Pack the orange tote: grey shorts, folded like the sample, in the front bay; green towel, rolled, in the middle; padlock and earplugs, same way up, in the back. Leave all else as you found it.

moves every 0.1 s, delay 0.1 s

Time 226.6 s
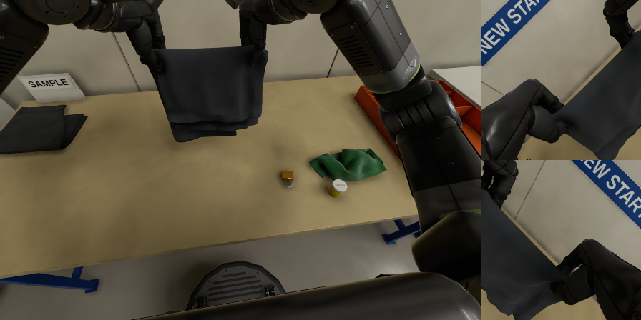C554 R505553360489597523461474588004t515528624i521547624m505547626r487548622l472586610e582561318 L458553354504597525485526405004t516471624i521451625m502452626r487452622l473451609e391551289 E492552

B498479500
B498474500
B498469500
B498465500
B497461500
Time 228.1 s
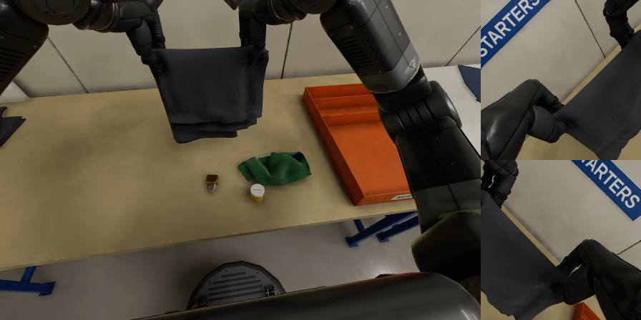C554 R505553360489597523461474588004t515528624i521547624m505547626r487548622l472586610e581561318 L458553354504597525485526405004t516471624i521451625m502452626r487452622l473451609e390551288 E492552

B494429500
B494428500
B494426500
B495426500
B495426500
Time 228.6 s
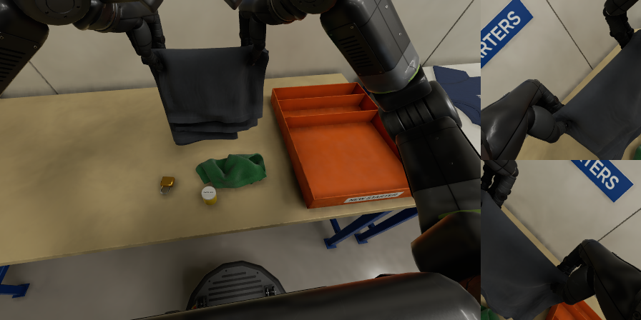C554 R505553360489597523461474588004t515528624i521547624m505547626r487548622l472586610e581561318 L458553354504597525485526405004t516471624i521451625m502452626r487452622l473451609e391551289 E492552

B495428501
B495429501
B495429500
B494431500
B494434500
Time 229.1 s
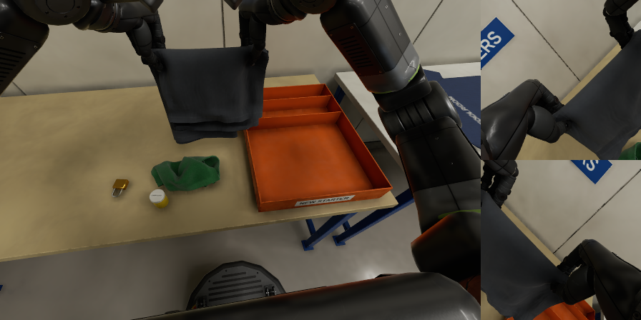C554 R505553360489597523461474588004t515528624i521547624m505547626r487548622l472586610e582561318 L458553354504597525485526405004t516471624i521451625m502452626r487452622l473451609e391551289 E492552

B495436500
B496438500
B496441500
B496444500
B496447500
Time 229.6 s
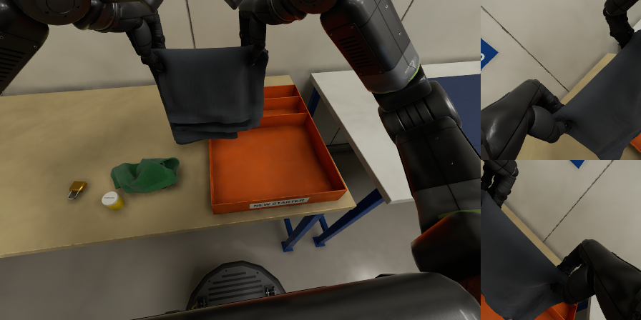C554 R505553360489597523461474588004t515528624i521547624m505547626r487548622l472586610e581561318 L458553354504597525485526405004t516471624i521451625m502452626r487452622l473451609e390551289 E492552

B496451500
B496455500
B497459500
B497463501
B498468501
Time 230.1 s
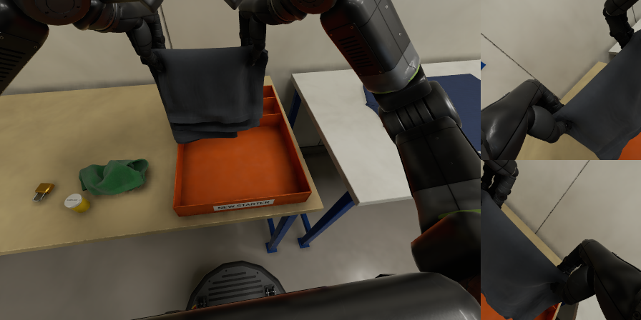C554 R505553360489597523461474588004t515528624i521547624m505547626r487548622l472586610e581561318 L458553354504597525485526405004t516471624i521451625m502452626r487452622l473451609e390551289 E492552

B498473500
B499478500
B499483500
B499487500
B499492500
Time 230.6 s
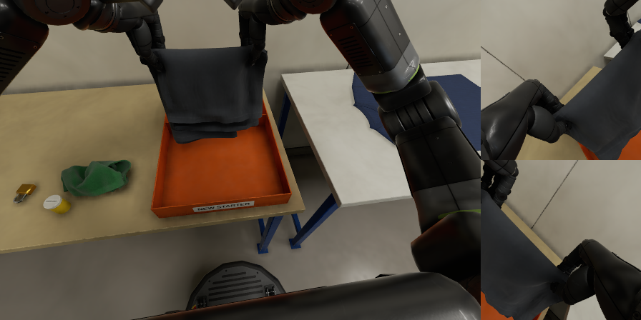C554 R505553360489597523461474588004t515528624i521547624m505547626r487548622l472586610e580561318 L458553354504597525485526405004t516471624i521451625m502452626r487452622l473451609e390551288 E492552

hold
hold
hold
hold
hold
